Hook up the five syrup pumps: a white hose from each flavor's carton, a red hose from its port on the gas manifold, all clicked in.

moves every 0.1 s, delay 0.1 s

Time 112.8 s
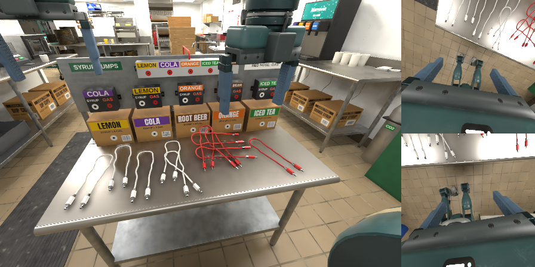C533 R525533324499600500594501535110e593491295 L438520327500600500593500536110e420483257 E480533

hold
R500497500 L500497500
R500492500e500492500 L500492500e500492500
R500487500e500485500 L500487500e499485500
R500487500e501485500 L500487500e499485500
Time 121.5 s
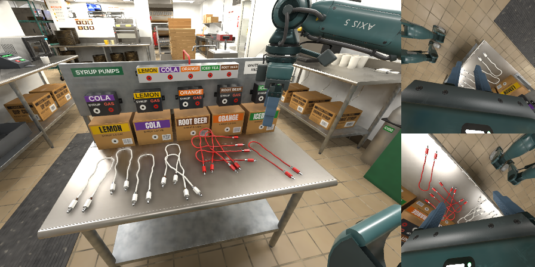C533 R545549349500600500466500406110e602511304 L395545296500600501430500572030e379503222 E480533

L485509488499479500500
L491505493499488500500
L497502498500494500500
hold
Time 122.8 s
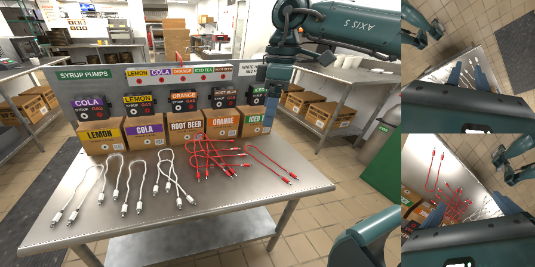C533 R545549349500600500466500406110e603511304 L389549291500600500413500549030e377507218 E480533

B540466482
B542465481
B543464481
B542465481
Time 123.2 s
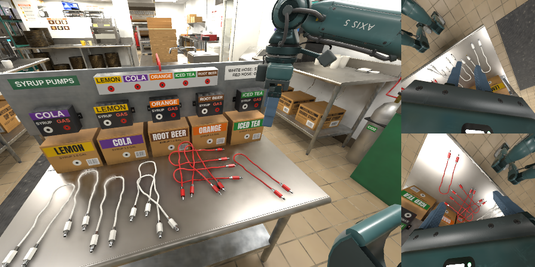C533 R545549349500600500466500406110e602511304 L389549291500600500413500549030e377507218 E480533

B539467482
B536470484
B532474486
B526479488
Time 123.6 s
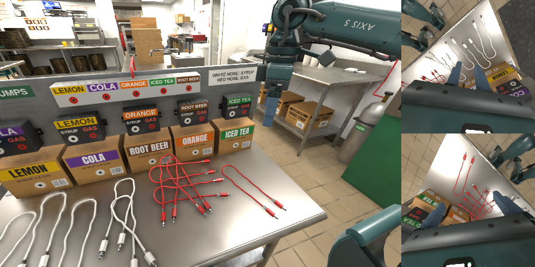C533 R545549349500600500466499406110e602511304 L389549291500600500413500549030e376507218 E480533

B520484491
B512490495
hold
hold
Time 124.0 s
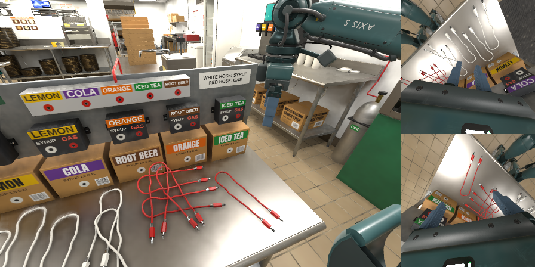C533 R545549349500600500466499406110e602511304 L389549291500600500413500549030e376507218 E480533

hold
hold
hold
hold
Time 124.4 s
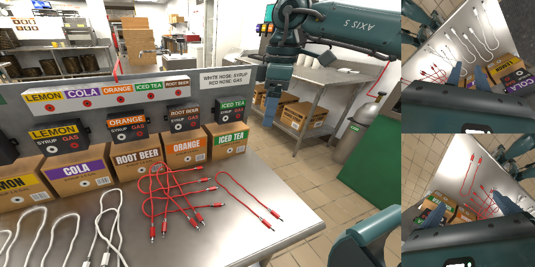C533 R545549349500600500466500406110e602511304 L389549291500600500413500549030e377507218 E480533

hold
E508505
E531519
E558535
E575546
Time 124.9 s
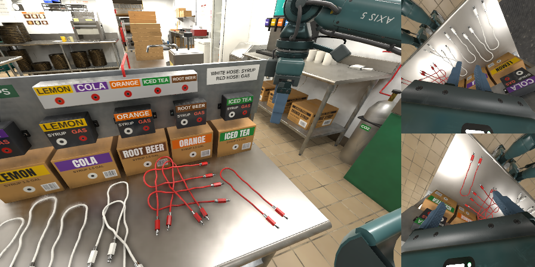C537 R557548344500600500457500410110e610510294 L396548303500600500419500558030e376506231 E486537

E571543
E547529
hold
hold
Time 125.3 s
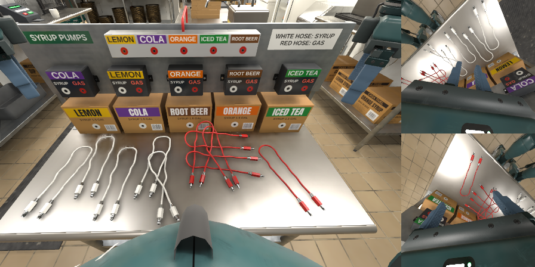C545 R583545329500600500436500423110e622507267 L417545327500600500435500576030e380503263 E499545

hold
hold
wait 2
R496503500500497499460
R490508501500492499460
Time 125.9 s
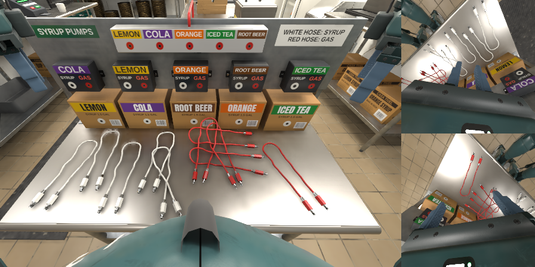C546 R584545328500600500436500423110e622506266 L418545328500600500436500577030e380503264 E500546

R480515501499485497460
R471521502499479496460
R461528503500472495460
R456531503501468494460e480494526
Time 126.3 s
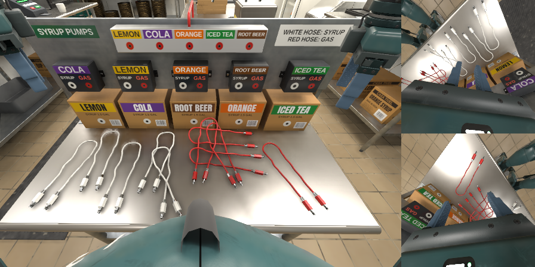C546 R573553329505600500458502409077e618506274 L418545328500600500436500577030e380503264 E500546

R458529503502471495460e478494525
R464525502502476496461e480496522
R475518502501482497500
R484511502501488498500
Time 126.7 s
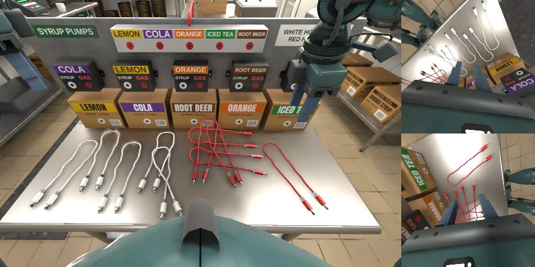C546 R556565330512599506498506400041e609504283 L418545328500600500436500577030e381503264 E500546

R487508501501491499500
R485509501501491499500
R477514502501486498500
R469520504502480497500
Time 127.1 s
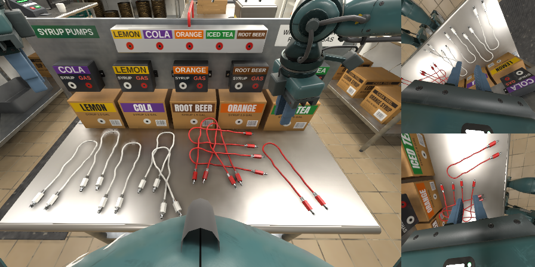C546 R549569331514599509514507401024e604504288 L418545328500600500436500577030e380503264 E500546

R463523504503477497500
R463522504504477498500e473502520
R472516503503483499500
R481512502502488499500
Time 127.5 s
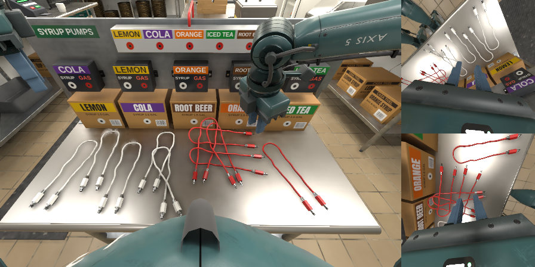C546 R534578332514597518546510412024e593505297 L418545328500600500436500577030e380503264 E500546

R485509502502491499500
R486508502502492499500
R478512502502487499500
R467518504503481499500
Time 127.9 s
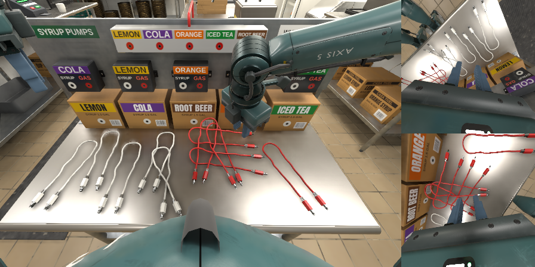C546 R527583333512597523559511420024e587507301 L418545328500600500436500577030e380503264 E500546

R456524505504476499500
R448529506505471499500e461514518
R446532507506471500500e459517516
R449534509506473501500e462522514
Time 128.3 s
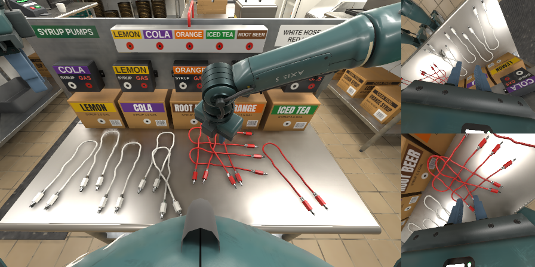C546 R507594336503595532585514449024e571513308 L418545328500600500436500577030e380503264 E500546

R462536511504480501500
R476537513503487501500
R489529511
R496518507
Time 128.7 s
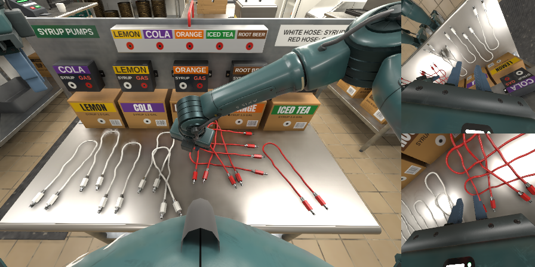C546 R492609340494593537595517474024e561524312 L418545328500600500436500577030e380503264 E500546

R500508504500500500500
hold
hold
R500500500
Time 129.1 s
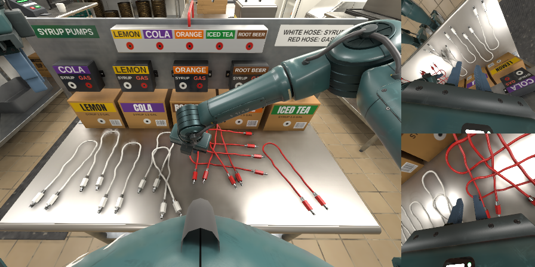C546 R492613342493593537595517474024e560525313 L418545328500600500436500577030e380503264 E500546

hold
R499505503
R499511506
R499519509
R498524512
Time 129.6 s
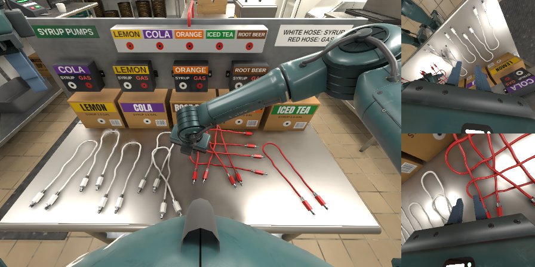C546 R491616343493593537595517474024e559529313 L418545328500600500436500577030e380503264 E500546

R498525513
R498521511
R499516507
R499512504
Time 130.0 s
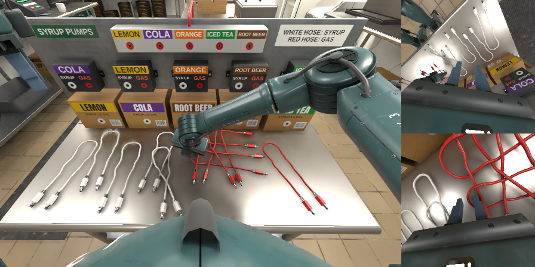C546 R490626348494593537595517474024e556536314 L418545328500600500436500577030e380503264 E500546

R499506502
R500502501
hold
hold
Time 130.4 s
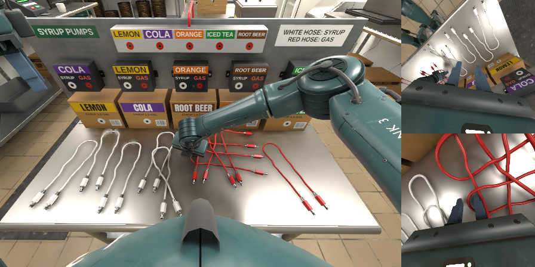C546 R490628349493593537595517474024e556537314 L418545328500600500436500577030e380503264 E500546

R500500500500500501482
hold
hold
hold
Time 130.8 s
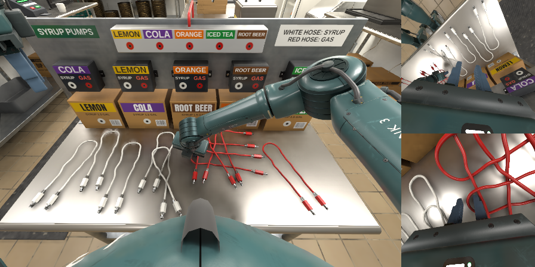C546 R490628349493593537595518474024e556537314 L418545328500600500436500577030e380503264 E500546

hold
hold
hold
hold
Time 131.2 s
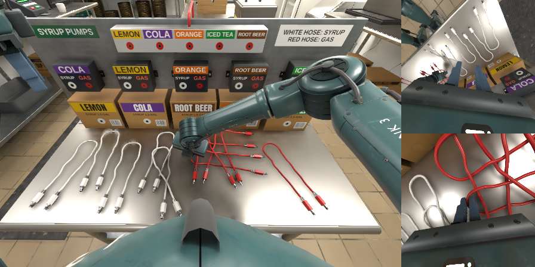C546 R490628349493593537595518474006e556537314 L418545328500600500436500577030e380503264 E500546

hold
hold
R500493499
R500486497
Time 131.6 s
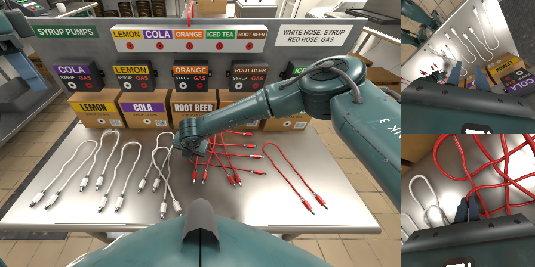C546 R490627349493592537595518474006e556536314 L418545328500600500436500577030e380503264 E500546

R501482488
R502481478
R502479473e504480498
R502478472500501499500e503478497
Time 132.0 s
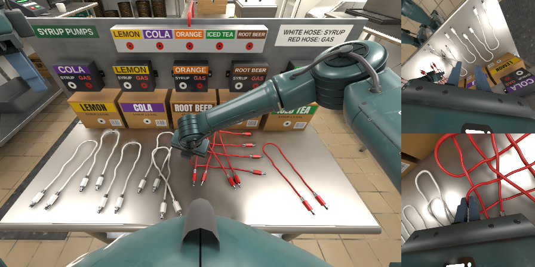C546 R491619341493592537595518474006e559529313 L418545328500600500436500577030e380503264 E500546

R503475475499502499500
R504471478499504500500
R504468483499506500500
R503465486499508500500
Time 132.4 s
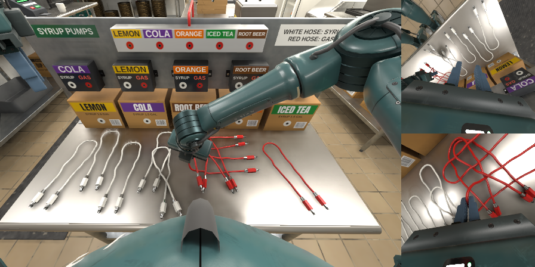C546 R492606331495593537593518469006e561520312 L418544328500600500436500577030e380503264 E500546

R503462489498509501500
R504461492498510501500
R504460493499510500500
R504462493499510500500
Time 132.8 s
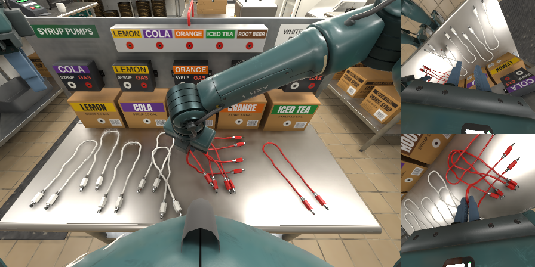C546 R494589327499594535588518455006e564510308 L418544328500600500436500577030e380503264 E500546

R504461493498510501500e504478490
R504461493498510501500
R503461493499510501500
R503461494499510501500
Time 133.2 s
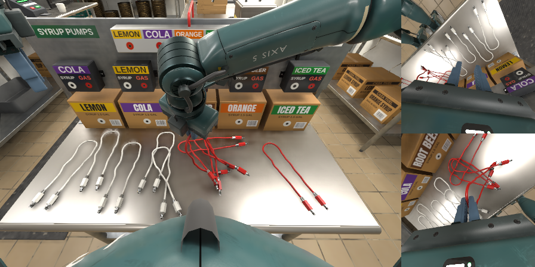C546 R495572324503594533579518442006e567501304 L418545328500600500436500577030e380503264 E500546

R504461494498510500500
R503464494498509500500
R502473495499507501500
R502483497500505501500
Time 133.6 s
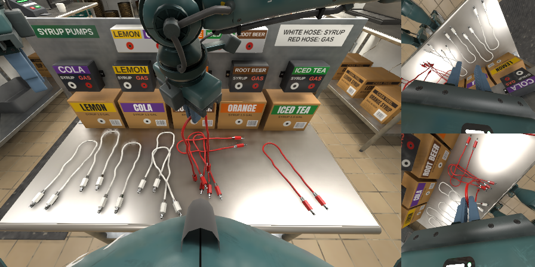C546 R497558322506595530572517432006e568496301 L418545328500600500436500577030e380503264 E500546

R501492499
hold
hold
hold
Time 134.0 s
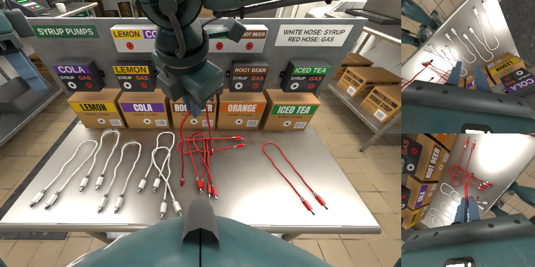C546 R497555321506595530569518430006e568494299 L418545328500600500436500577030e380503264 E500546

hold
hold
hold
hold
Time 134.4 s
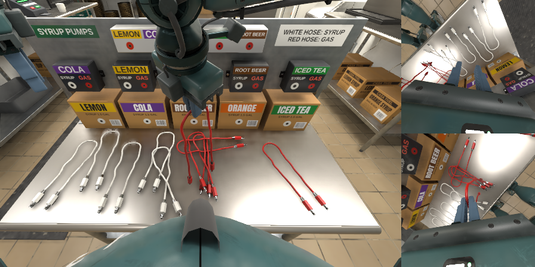C546 R497555321506595530569518430006e568494299 L418545328500600500436500577030e380503264 E500546

hold
hold
hold
hold
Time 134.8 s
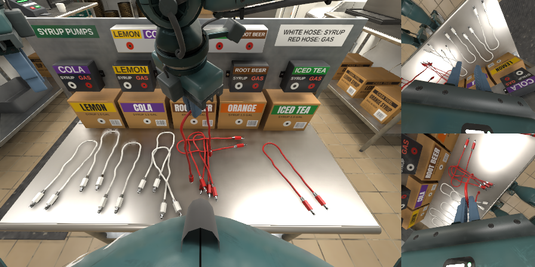C546 R497555321506595530569518430006e568494299 L418545328500600500436500577030e380503264 E500546

hold
hold
hold
hold
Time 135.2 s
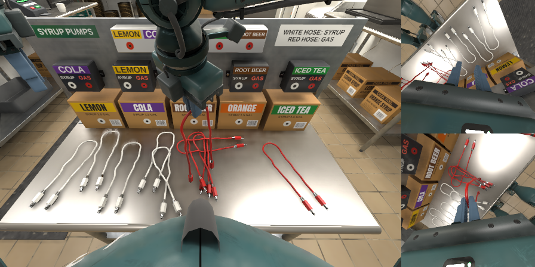C546 R497555321506595530569518430006e568494299 L418545328500600500436500577030e380503264 E500546

hold
hold
hold
hold
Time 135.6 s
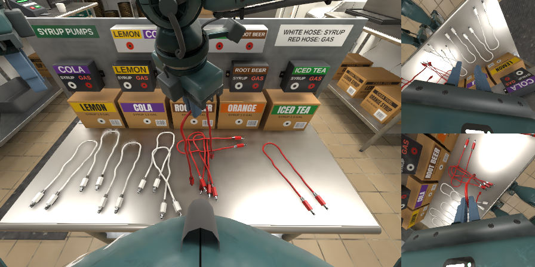C546 R497555321506595530569518430006e568494299 L418545328500600500436500577030e380503264 E500546

hold
hold
hold
hold
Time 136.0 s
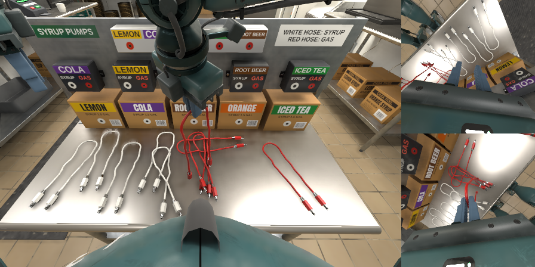C546 R497555321506595530569518430006e568494299 L418545328500600500436500577030e380503264 E500546

hold
hold
hold
hold
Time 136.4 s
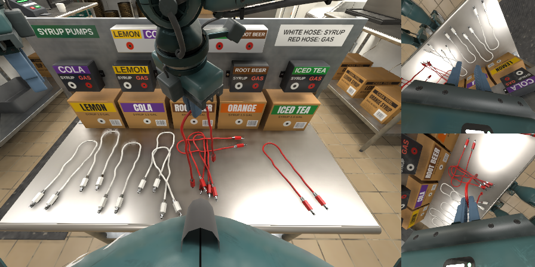C546 R497555321506595530569518430006e568494299 L418545328500600500436500577030e380503264 E500546

hold
hold
hold
hold
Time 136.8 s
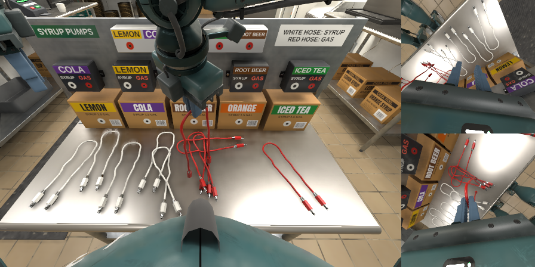C546 R497555321506595530569518430006e568494299 L418545328500600500436500577030e380503264 E500546

hold
hold
hold
hold
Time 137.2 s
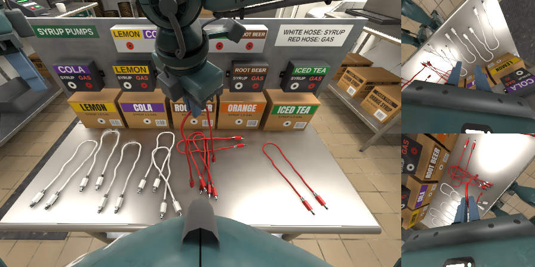C546 R497555321506595530569518430006e568494299 L418545328500600500436500577030e380503264 E500546

hold
hold
hold
hold
